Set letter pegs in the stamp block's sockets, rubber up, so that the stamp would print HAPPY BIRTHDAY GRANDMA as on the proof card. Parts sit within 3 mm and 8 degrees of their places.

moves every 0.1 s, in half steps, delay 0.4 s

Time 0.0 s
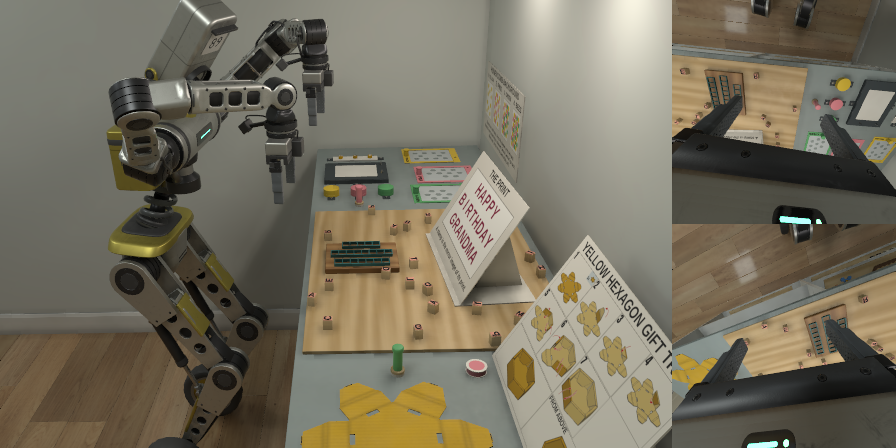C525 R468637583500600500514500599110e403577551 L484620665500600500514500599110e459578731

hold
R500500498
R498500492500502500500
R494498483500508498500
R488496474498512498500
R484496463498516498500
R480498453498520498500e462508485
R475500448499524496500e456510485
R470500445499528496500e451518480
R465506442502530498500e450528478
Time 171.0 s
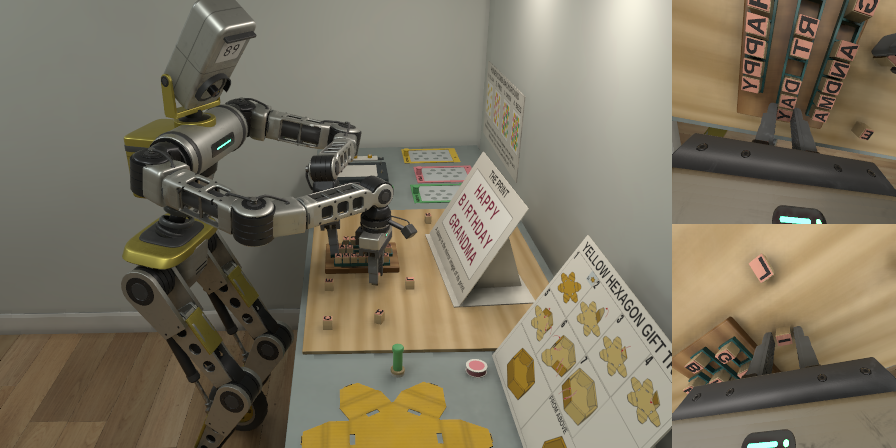C525 R518692581500600500466500406019e455637546 L493688610509600500500500400029e501640681

L515468511
L537474529500500502500
R500492500 L562484550501498504500
R500474500 L584494568501496504500
R503456516500496500500 L596498578499496504500
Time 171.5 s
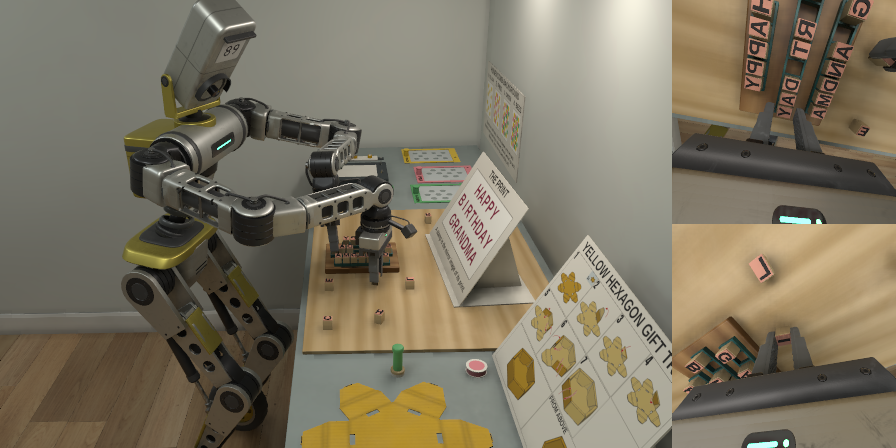C525 R518692581500600500466500406019e455637546 L495684611509600500500500400028e502638682

R507442542500486500500 L603500582498496502500
R512448577500474500500 L604502584500496502500
R518470613500462500500 L601500583501496504500
R518492617500460500500 L601498581501496504500
R513502589500470500500 L603500582500496502500
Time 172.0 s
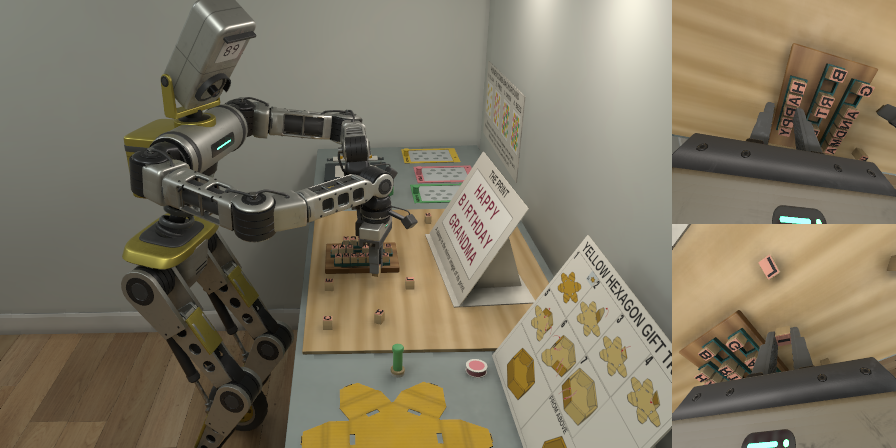C525 R518684585500600500471500404019e457633548 L517682629505600500503500400028e503636700

R506504550500482500500 L601500581500498502500
R504506518 L598502577501498504500
L581506567500498502500
R500504498 L557516545500498500500
L532518526
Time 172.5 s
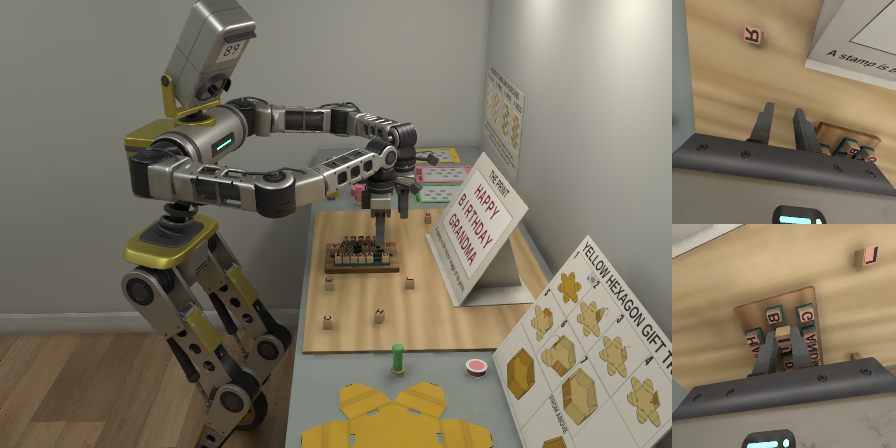C525 R522680610499600500499500400019e465630565 L545682652502600500506500400028e501634710

R500500500 L514514509
L504506501
L500502498
hold
hold
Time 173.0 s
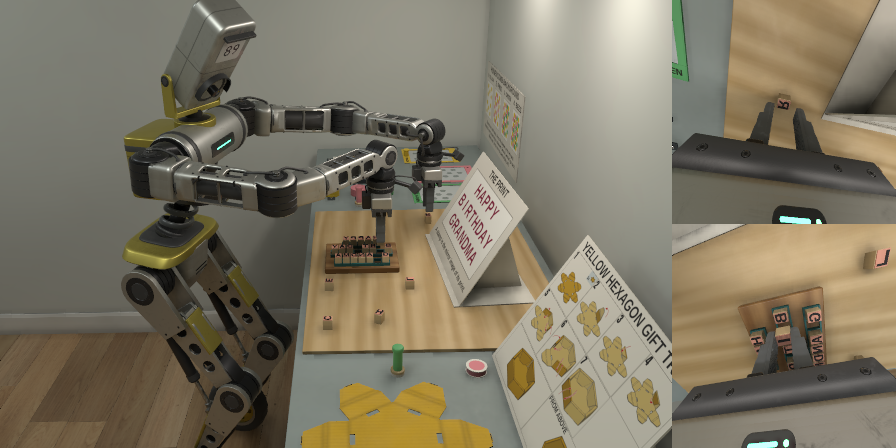C525 R522681610500600500500500400019e465630566 L558685663500600500507500400028e502633708

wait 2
R500518500500498498500 L500514500500498502500
R500534500 L500528500
R500532498500504500500 L500532498
R500520500500508500500 L500526500
R500514500500504500500 L500516500
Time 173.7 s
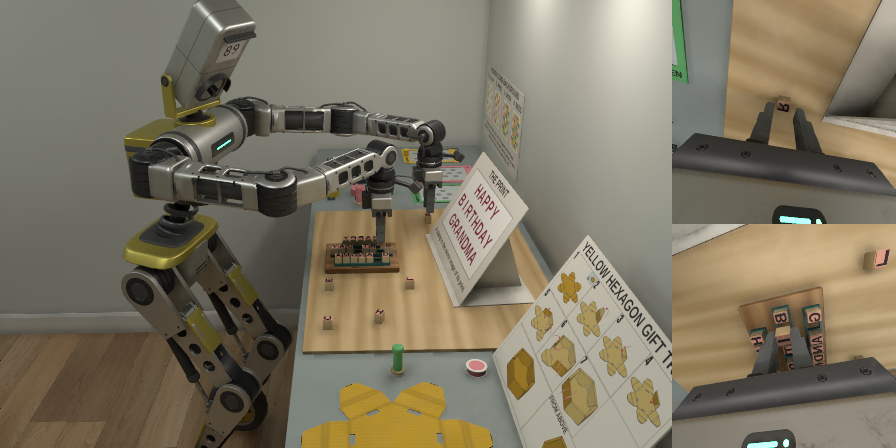C525 R522681610500600500500500400019e465631566 L558686663500600500508500400028e502634707

R500512500500498500500
R500508500
hold
hold
R500502500500500500510 L500502500500500500488
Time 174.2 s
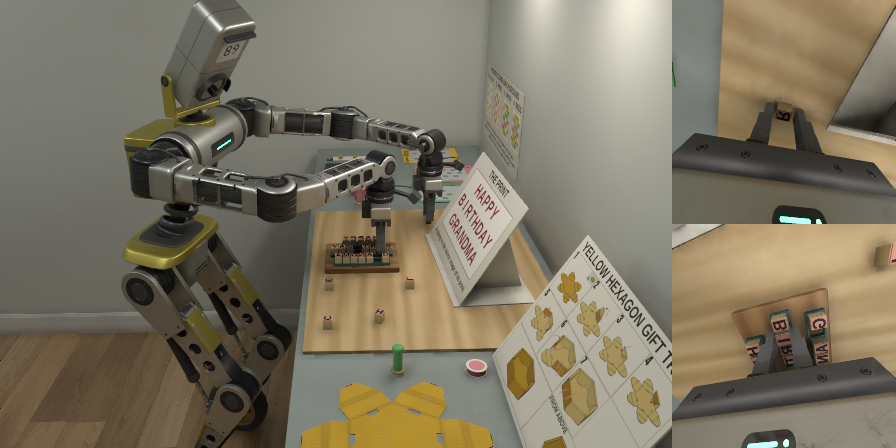C525 R522688610500600500498500400019e465634566 L558692663500600500508500400028e502636707

R500502500500500500509
hold
L500500500500500500495
R500490500 L500490500
R500474498 L500474500
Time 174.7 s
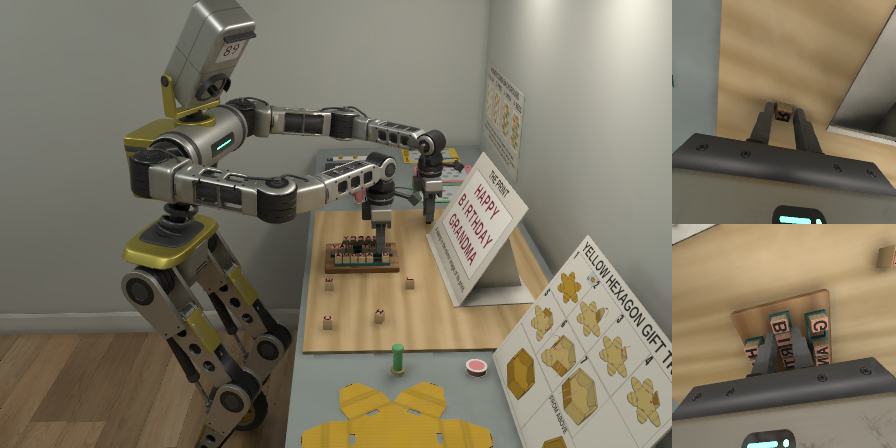C525 R522689610500600500498500400028e465634566 L558692663500600500508500400019e502637707

R498468482500502500500 L494454493500510500500
R496474454500508500500 L488440482500526500500
R496484421500514500500 L480448463500550500500
R492494393500520502500 L468472447500576500500
R491498377500524502500 L460492437500592500500
R491500371500524500500 L459498433500596500500
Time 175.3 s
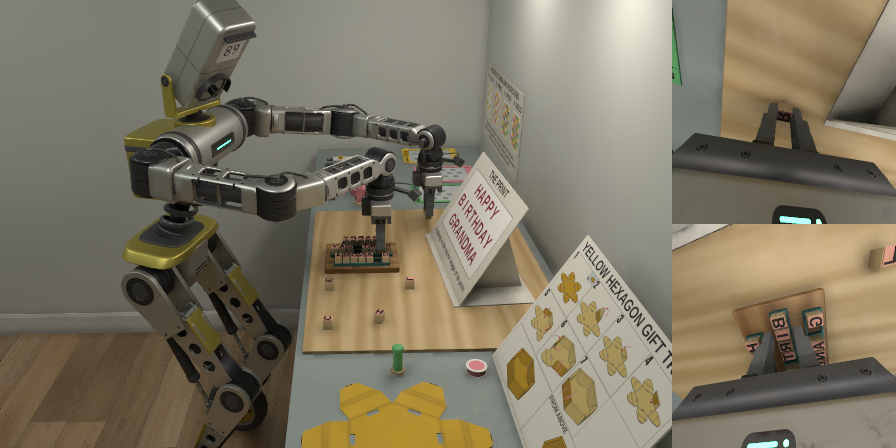C525 R522684607501600500497500400028e464632562 L558685662500600500503500400019e502633707

R491500369500524500500 L459500431500598500500
R491502369500524500500 L459500431500598500500
R492502373500524500500 L459500433500598502500
R492500377500524500500 L459500433500598502500
R492506395500520500500 L459500433498600500500
